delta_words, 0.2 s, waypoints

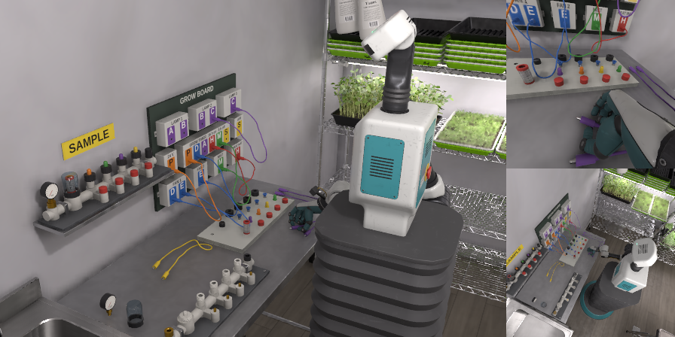R 152 979 1679, -43 86 -26, -52 0 86, 14, tips 18 27 106, 18 67 107, 6 44 75, -10 40 66, -21 39 59. Base. Camera 975, 0 40 92, 100 0 0

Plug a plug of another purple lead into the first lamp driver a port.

R right 2 down 2 near 3 tipaway 0 close 1t499502501i500498501m500500500r500500500l500500500 B500500500
